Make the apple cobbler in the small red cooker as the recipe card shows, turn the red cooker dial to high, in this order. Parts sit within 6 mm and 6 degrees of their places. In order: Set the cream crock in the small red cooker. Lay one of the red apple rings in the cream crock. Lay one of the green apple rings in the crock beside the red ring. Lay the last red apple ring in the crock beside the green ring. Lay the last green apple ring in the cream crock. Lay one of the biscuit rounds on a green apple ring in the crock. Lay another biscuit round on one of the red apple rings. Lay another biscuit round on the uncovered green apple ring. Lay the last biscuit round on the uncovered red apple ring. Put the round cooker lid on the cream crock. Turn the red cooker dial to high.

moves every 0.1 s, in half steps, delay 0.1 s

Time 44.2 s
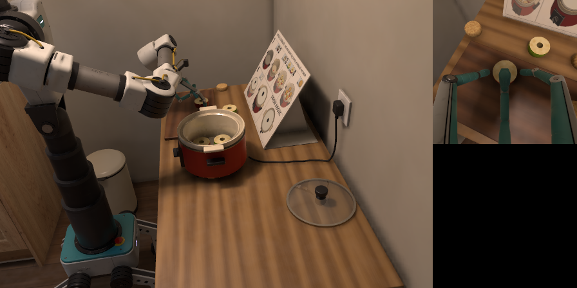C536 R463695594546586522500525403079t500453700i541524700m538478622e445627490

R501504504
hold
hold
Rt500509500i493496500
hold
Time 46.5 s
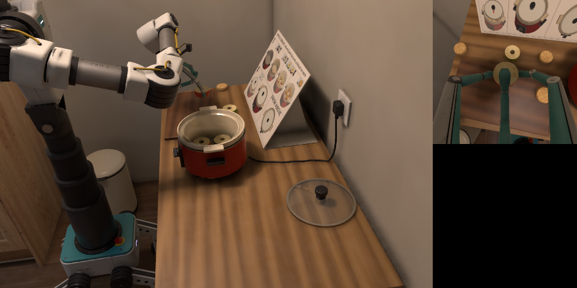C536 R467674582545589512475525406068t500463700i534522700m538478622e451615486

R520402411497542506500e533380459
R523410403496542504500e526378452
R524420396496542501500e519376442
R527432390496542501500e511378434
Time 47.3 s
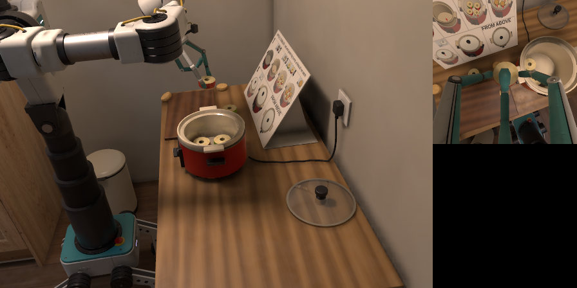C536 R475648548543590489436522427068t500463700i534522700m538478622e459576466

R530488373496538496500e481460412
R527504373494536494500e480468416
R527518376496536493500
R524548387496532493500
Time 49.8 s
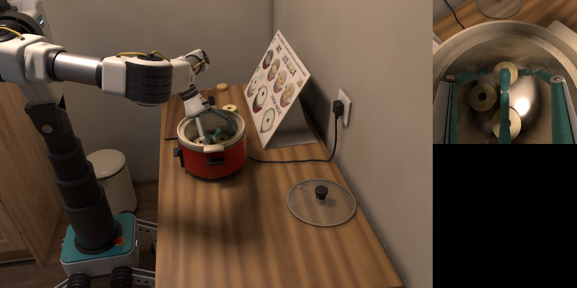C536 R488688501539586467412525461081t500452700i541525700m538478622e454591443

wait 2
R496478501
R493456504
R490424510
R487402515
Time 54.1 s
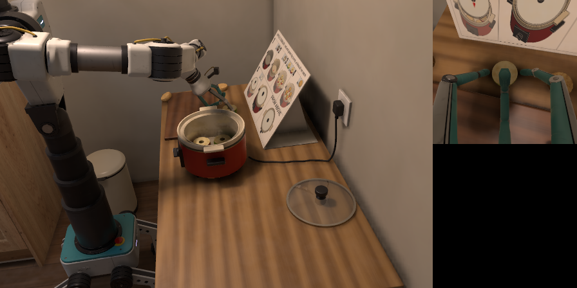C536 R492700582549586514483526405080t500452700i541524700m538478622e455601491

Rt500508500i492495500
Rt500508499i492495499
Rt500509499i492494499
hold
Rt500506500i493492499
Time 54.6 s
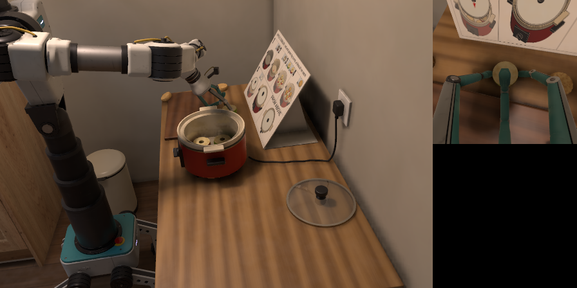C536 R492700582550586514483526405069t500462700i534522700m538478622e455601491

hold
Rt500506499
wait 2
R497488497501506504500
R497478494504512507500
R497462489505520511500
R497452483508528514500
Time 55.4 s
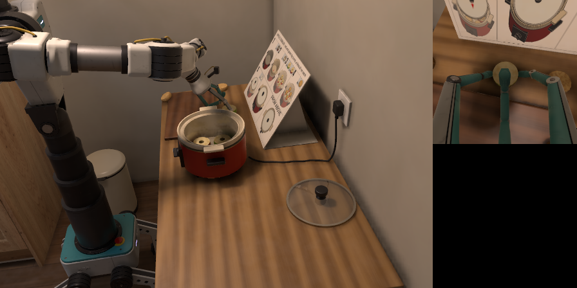C536 R491699582548587513480526406069t500462700i534522701m538478622e455600490

R496442479508534517500
R496438479510540519500
R496434476508542517500
R496434476507542518500
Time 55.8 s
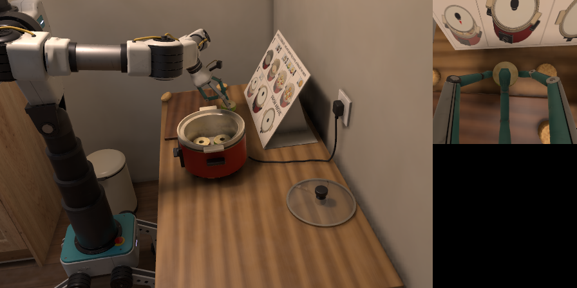C536 R491690578542590510460528413069t500462700i534522701m538478622e456597486

R496432476505542517500
R496434476505544517500
R496436473505544517500
R495438472504544516500
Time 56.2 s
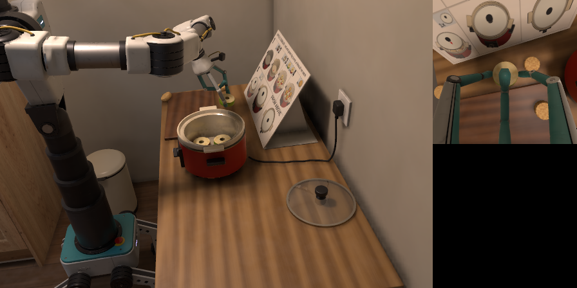C536 R490680573534594504437526427069t500462700i534522701m538478622e457593484

R496440470503544514500
R495444469501544516500
R495448466500546514500
R493450465500546514500
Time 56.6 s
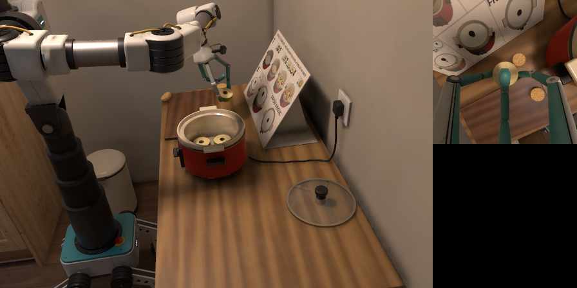C536 R489670568526597498418521447069t500462700i534522701m538478622e458590481

R493452462498546513500
R493454462497546511500
R494458459497546511500
R494462456494546511500
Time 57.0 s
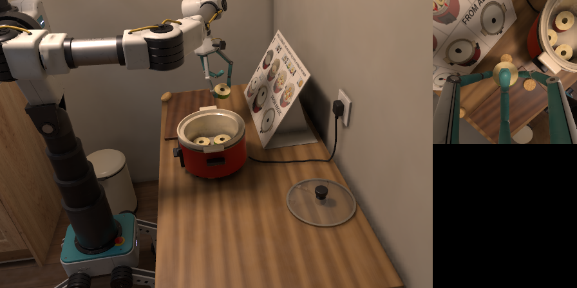C536 R488662561516598492405514471069t500462700i534522701m538478622e459587479

R494464453494546511500
R492466452493544510500
R492470452491546508500
R491474450491546508500
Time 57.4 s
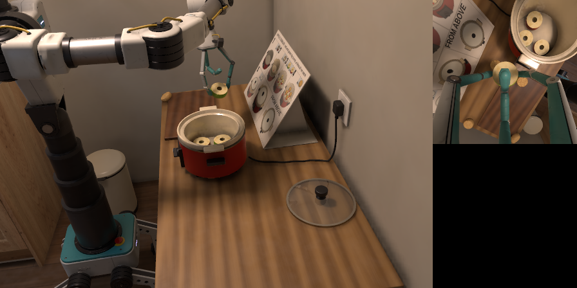C536 R487657553508599487400508494069t500462700i534522701m538478622e459585476

R491476448490546507500e500482477
R491480445490544507500e500468475
R491482442489544505500e500462475
R491484439486546505500e499462473
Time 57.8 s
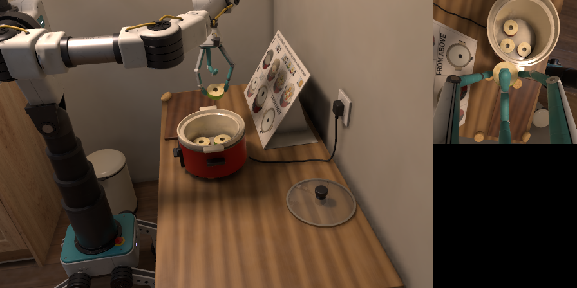C536 R485652543498598481403503524069t500462700i534522701m538478622e459582472

R490488438486546505500e499468473
R491490436484544504500e498460475
R491492436484544504500e496474470
R490494438483544503500e495472472
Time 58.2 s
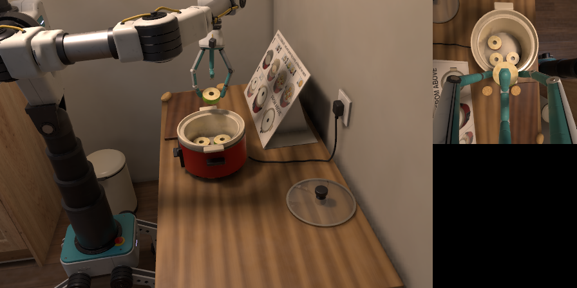C536 R483650533491596475411503546069t500462700i534522701m538478622e459575466

R488500436483544503500
R490504435482544501500
R488510433480542503500
R488516433479542501500
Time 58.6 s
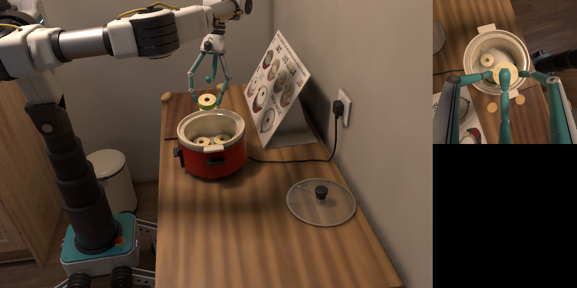C536 R481650520481593469428508569069t500462700i534522701m538478622e458572461

R488528433479542501500
R487542435477542500500e497488483
R487570438477536500500
R488594447482530498500
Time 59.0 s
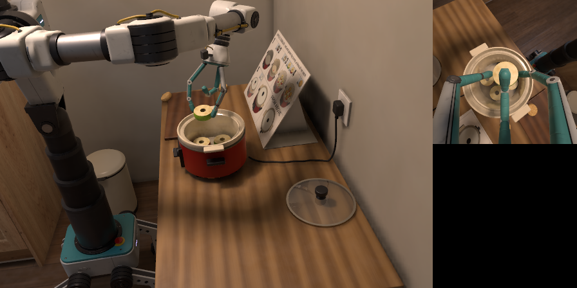C536 R479654507472589464448517583069t500462700i534522701m538478622e458573456

R489616463487520498500
R490624479
R493614490
R493598498
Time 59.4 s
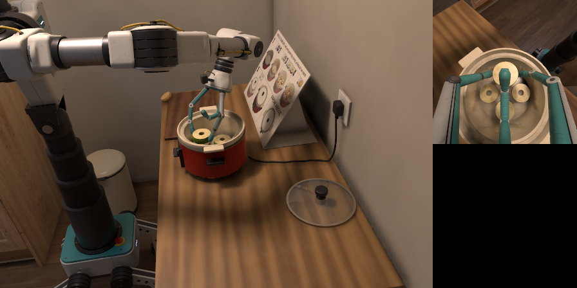C536 R477672499467586460460525588069t500462700i534522701m538478622e458579456

R496572499
R494550500
R497526500
hold
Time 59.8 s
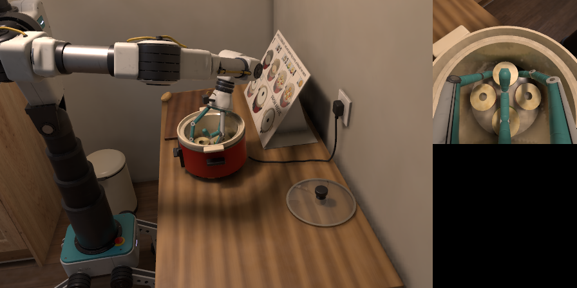C536 R477687499467586460460526588069t500462700i534522701m538478622e458588458

hold
hold
hold
Rt500491500i507504500
Rt500490501i508505500
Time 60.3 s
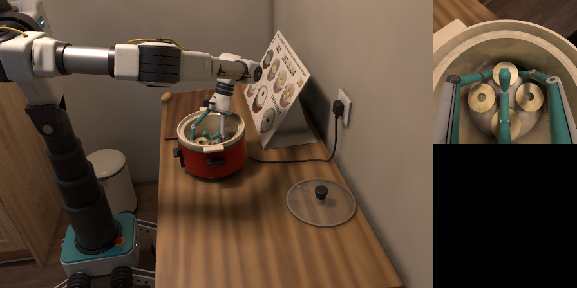C536 R477688499467586460460526588069t500462700i534522701m538478622e458589458

Rt500490501i508505501
Rt500496500i502501500
Rt500500499i499498499
Rt500502499
Rt500502499
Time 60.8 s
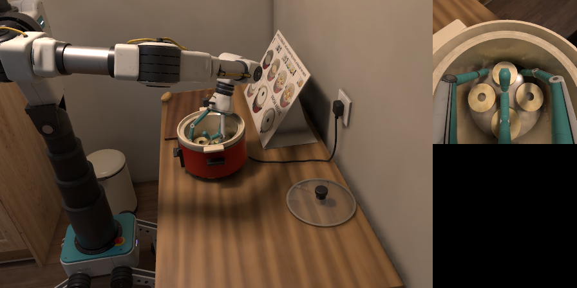C536 R477688499467586460460526588080t500452700i540524700m538478622e458589458

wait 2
R499478504i501499500
R501454507
R505424514
R508404523501496499500
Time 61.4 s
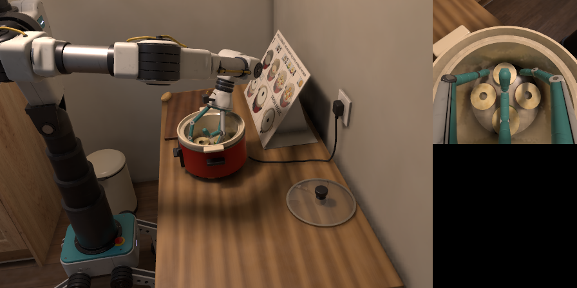C536 R477684499467586460460526588079t500453699i541523700m538478622e458587458

R514390543504488499500
R517388564507478499500
R519404585510468499500
R518424599511462497500
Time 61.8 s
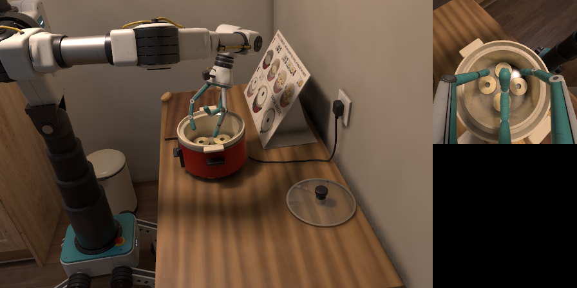C536 R480667507471587461453523585079t500453699i541523700m538478622e459578460

R518448608511456497500
R518464608510454496500
R515478605509452497500
R514488603509454497500
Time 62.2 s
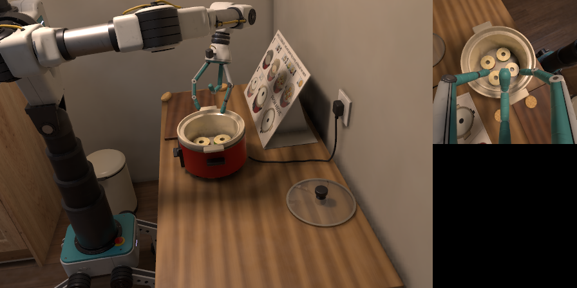C536 R484658524483590460433519572079t500453699i541523700m538478622e459573473

R513498599507452496500
R513504594506452494500
R510512585503452494500
R510520579503452494500
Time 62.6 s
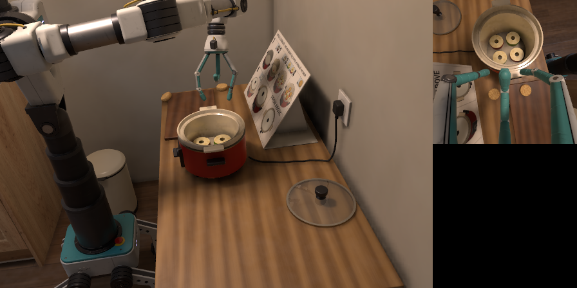C536 R488658541495592461416518551079t500453699i541523700m538478622e457572488

R509528572501452496500
R506536564499452496500
R503544555497452494500
R502552548497454494500
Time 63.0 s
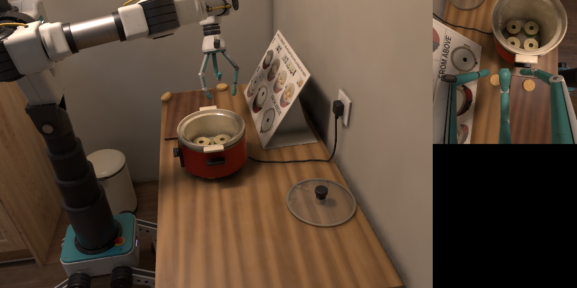C536 R490663553508592461405519526079t500453699i541523700m538478622e455574499

R501562541496454496500
R500570531493454496500
R497576523493456496500
R496576513492460494500e491530523
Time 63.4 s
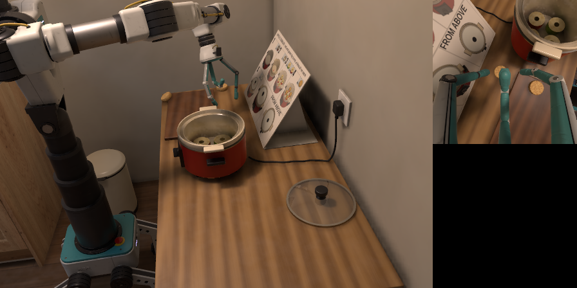C536 R492674560521590462402522498079t500453699i541523700m538478622e453578505

R494568506493466496500
R496552501494474497500
R496532501496484499500
hold
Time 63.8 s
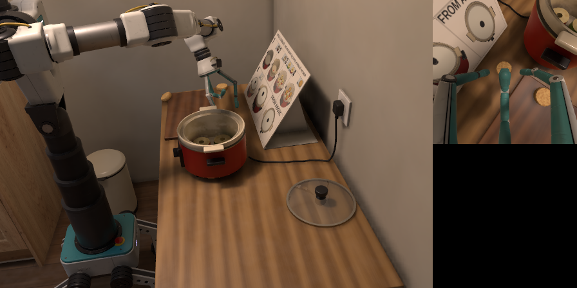C536 R492685561529588463405523480079t500453699i541523700m538478622e452583508

hold
R499498501
hold
R500500500
R503512494
R507528487
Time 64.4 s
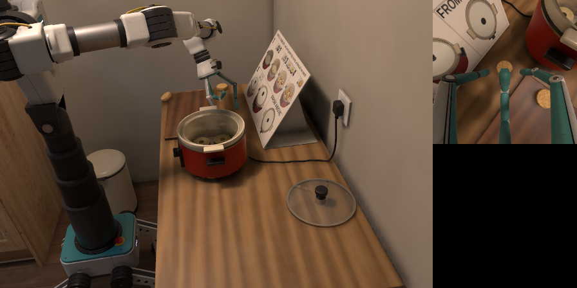C536 R492687561531588464406523477079t500453699i541523700m538478622e451584509

R513544482
R516550479
R514546480
R512538483
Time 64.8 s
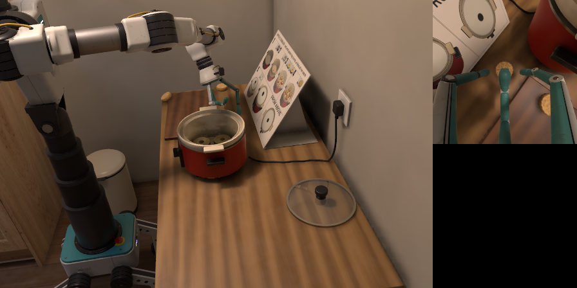C536 R494693558530588463405523477079t500453699i541523700m538478622e451588508

R507528487
R506520492
hold
hold
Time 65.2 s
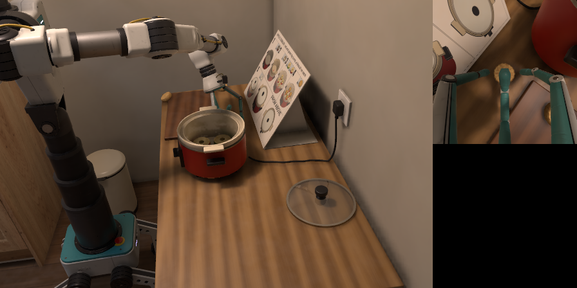C536 R496699556531588463405523477079t500453699i541523700m538478622e451591507

hold
R499498501
hold
Rt500508500i492496500
Rt500507501i493496500
Rt500506501i493496500
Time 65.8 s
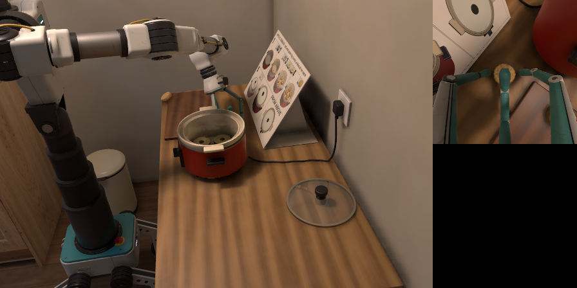C536 R497700555531588464406523477072t500458699i536521700m538478622e451592507

Rt500506500i494497500
Rt500507500i494497500
Rt500507500i494497500
Rt500507500i494496500
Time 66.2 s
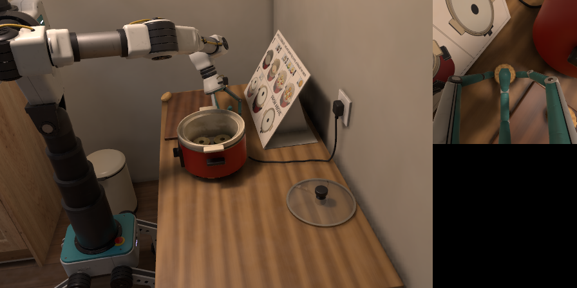C536 R497700555531588464406523477063t500465700i530518700m538478622e451592507

hold
Ri495495499
Ri495494499
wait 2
R491482508
R484460515
R478430524
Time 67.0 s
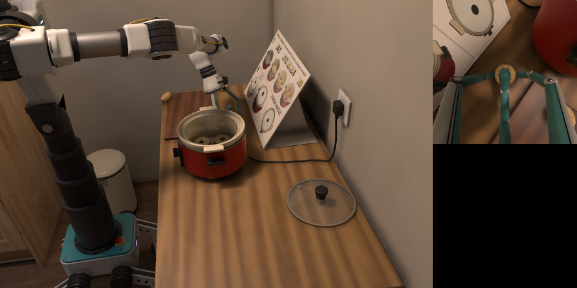C536 R496699556531588464406523477062t500467701i529518701m538478622e451592507

R476408527
R478386524
R483374517500502500500
R489366500503508500500
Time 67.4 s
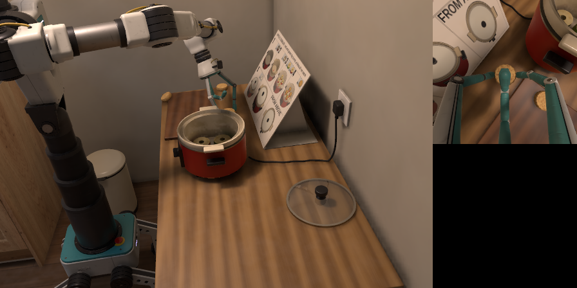C536 R493686560531588464406524477062t500467701i529519701m538478622e452583507

R492368480504518501500
R492386460508530503500
R491410445510538504500
R490438438510544504500
